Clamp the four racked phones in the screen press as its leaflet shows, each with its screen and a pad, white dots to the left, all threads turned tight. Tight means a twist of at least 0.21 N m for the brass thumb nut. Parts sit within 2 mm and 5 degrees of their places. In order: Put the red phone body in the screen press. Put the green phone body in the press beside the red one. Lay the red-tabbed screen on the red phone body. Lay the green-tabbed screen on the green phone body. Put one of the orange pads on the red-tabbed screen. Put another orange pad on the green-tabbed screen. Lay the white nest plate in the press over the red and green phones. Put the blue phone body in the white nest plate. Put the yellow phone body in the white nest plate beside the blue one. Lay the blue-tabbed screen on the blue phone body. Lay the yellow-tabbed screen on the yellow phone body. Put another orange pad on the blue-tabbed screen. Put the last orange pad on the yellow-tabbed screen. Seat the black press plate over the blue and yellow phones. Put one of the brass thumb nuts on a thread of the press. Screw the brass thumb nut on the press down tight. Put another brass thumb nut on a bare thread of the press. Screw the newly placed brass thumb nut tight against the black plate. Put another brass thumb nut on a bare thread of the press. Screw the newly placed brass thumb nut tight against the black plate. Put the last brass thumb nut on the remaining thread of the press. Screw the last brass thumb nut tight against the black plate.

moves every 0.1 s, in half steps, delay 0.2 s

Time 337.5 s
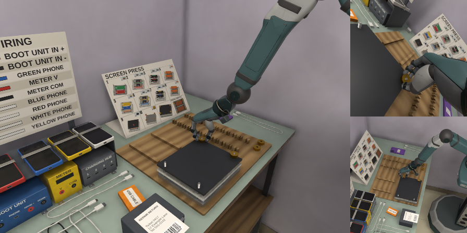C527 R529619438501600502415500553019t510528623i524561625m505562625e589487403

hold
Ri497485494
hold
hold
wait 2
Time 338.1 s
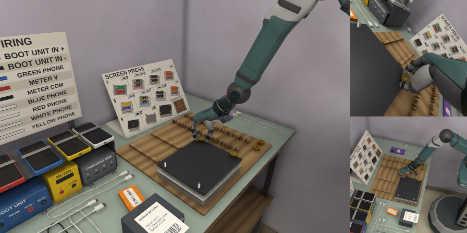C527 R530619438501600502415500552020t517527624i526561625m507562625e589487403

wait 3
R504500506
R507500508
hold
R504500506
hold
Rt511521493i497489496m499489495
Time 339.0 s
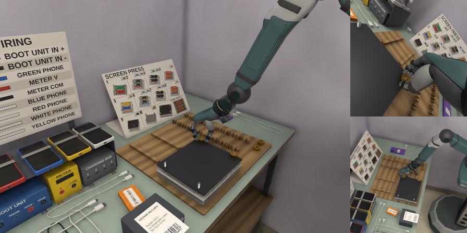C527 R530619438502600502415500552020t518527624i526562625m507562625e589487403

Rt504507499i499496499m500496499
R504498506t500499500i500501500m500501500
Rt499497500i500503500m500503500
Rt500496500i500505500m500505500
Rt498494500i500507500m500509500
Rt498497500i497507500m500506500
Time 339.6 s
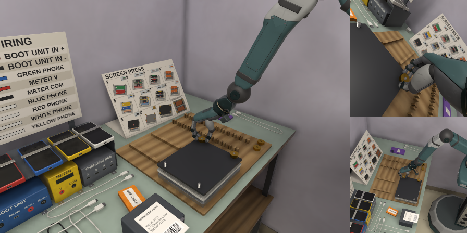C527 R530618438502600502415500553024t518525624i527565625m507564625e589487403

Rt498500500i497504500
Ri498501500
R500500500t499501500
R500502498502496500500t499501500
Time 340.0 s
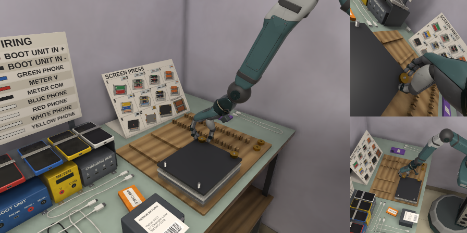C527 R530618439501600502415500553036t516521624i524572625m507571625e589487403

R498502494512480495500
R495500490523462488500
R497500490535448486500
R499502490543442487500
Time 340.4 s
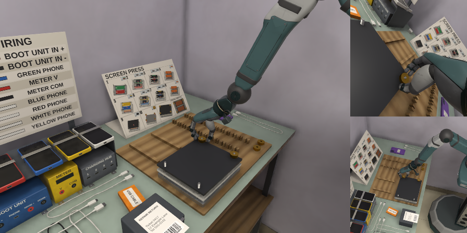C527 R530619438503600508411499545034t515522624i524572625m507571625e589487403

R501502490539450491500
R501502492532462494500
R500502496518480497500
hold
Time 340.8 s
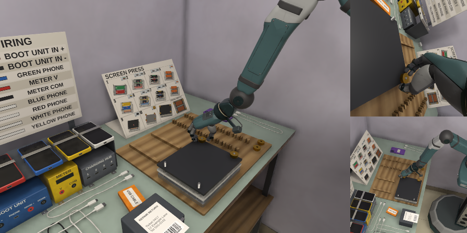C527 R530619438503593537400500510034t515522624i524572625m507571625e588488401

hold
R500502500500500500500
hold
Rt500505500i500496500m500495500
hold
R502500500t500505500i500495500m500495500
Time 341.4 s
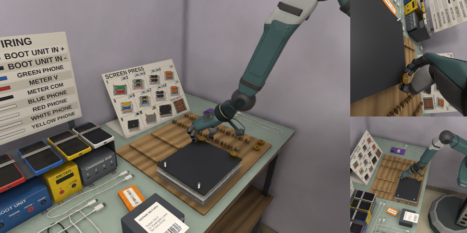C527 R530619438501591542400500504033t515523624i524571625m507571625e587488400

Rt500499500i500495500m500495500
Ri500495500m500495500
Ri500495500m499500500
Rt501508498i500498499m499498498
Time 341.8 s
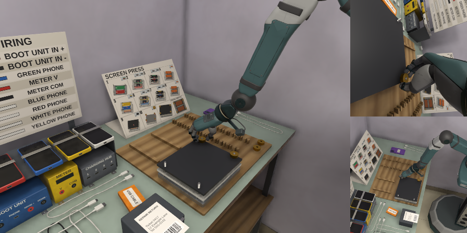C527 R530618437501591542400500504026t515525625i524566625m507565625e587488400

Rt502520495i499493498m499492497
Rt503530490i498487495m500487495
Rt502523493i498489496m500490496
hold
Rt503525492i498488496m499489496
R500502502498502500500t504528490i498486496m499488495
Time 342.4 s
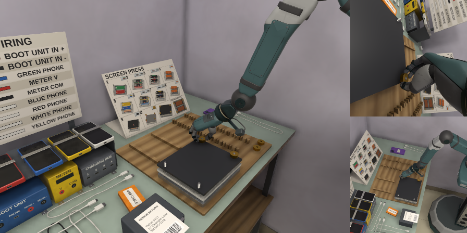C527 R530619437501591542400500504021t514527624i523564625m506562624e587488400

Rt504529489i498486495
R500500502
R500500504490510501500t505529489
R498500506478524502500
R501498510470534504500
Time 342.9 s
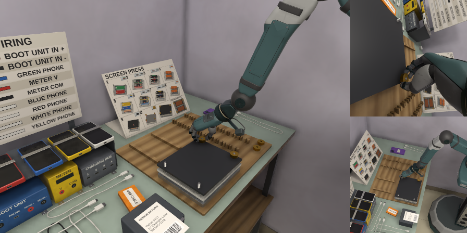C527 R530619437502591541400500505020t514528624i523564625m506562624e587488400

R501498512468540506500
R503498512471542510500
R503498514473542512500
R505500514475540512500t511529489m499485494
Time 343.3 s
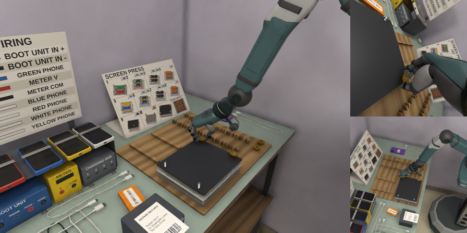C527 R530619438506597523403500526020t511528624i524563625m506563624e588487401

R505500514479534509500
R505500510488520507500
hold
hold
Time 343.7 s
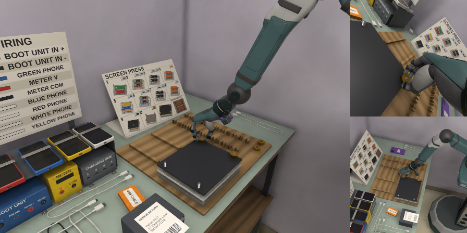C527 R530619438502600504414500550019t510529624i524563625m505563624e589487403

R503498510500502500500t516528489m501487494
Rt517528489
hold
Rt513528489
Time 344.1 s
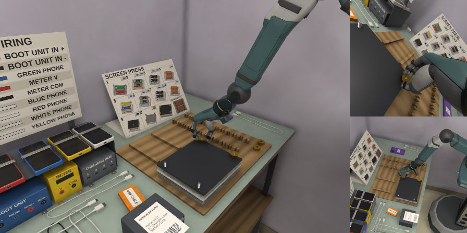C527 R530619438501600502415500553019t514528624i525563625m505563624e589487403

Ri497486495
Rt510528489
Rt509528489
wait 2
Rt507514496i498493498m500493497
Rt501500500i500499500m500499500
Rt500498500i500502500m500502500
Rt500497500i500504500m500504500
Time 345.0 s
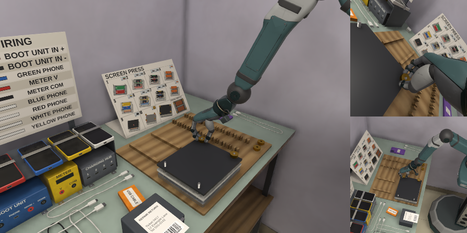C527 R530619438502600502415500553020t519528624i526563625m506563624e589487403

Rt499495500i500506500m500507500
Rt497496499i498507500
Rt497498500i498504501m500504501
R502500500
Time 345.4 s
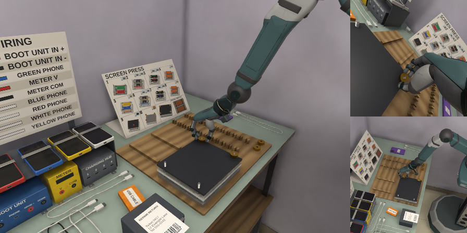C527 R530618439501600502415500553031t519523624i526569625m506568625e589487403

Rt498501500
R500500500500498500500t499501500
R498500496508488495500
R495502492517472491500
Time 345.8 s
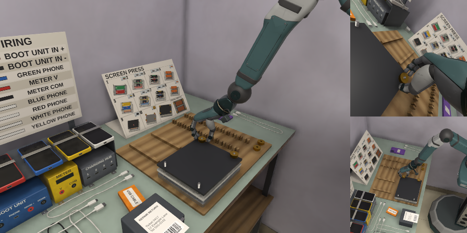C527 R530619439501600502415500553034t516522624i524571626m506571625e589487403

R497502490529456488500
R499502488541444487500
R499500490543444489500
R499502492537456491500
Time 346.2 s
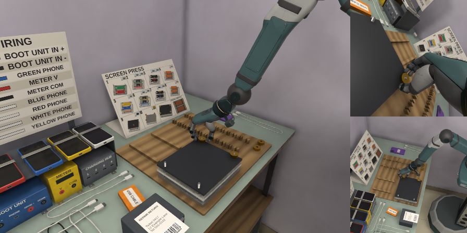C527 R530619438505598518405499532034t515522624i524571626m506571625e588488402

R502502494524472494500
R502502496512488497500
hold
R500502500500500500500i500500499
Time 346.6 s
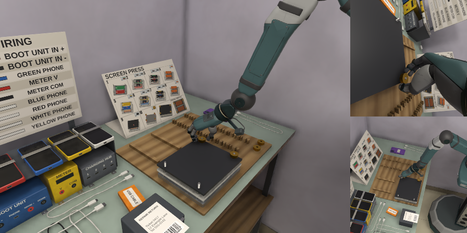C527 R530618438502591541400500504034t515522624i524571626m506571625e587488401

hold
Rt500505500i500495500m500495500
Ri500496500
Ri500496500m500494500
Rt500499500i500495500m500494500
Rm500494500
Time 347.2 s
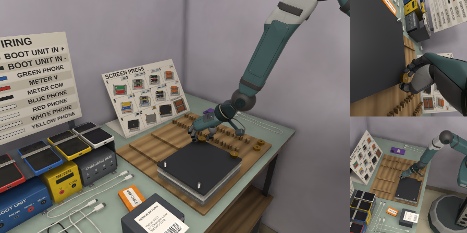C527 R530619437501591542400500504028t515525624i524568625m506567626e587488400

Ri500496500m500499499
Rt500502500i500499500m500498499
Rt501513497i499495498m500493497
Rt502524493i499489496m499488495
Rt503530489i498485495m499484493
hold
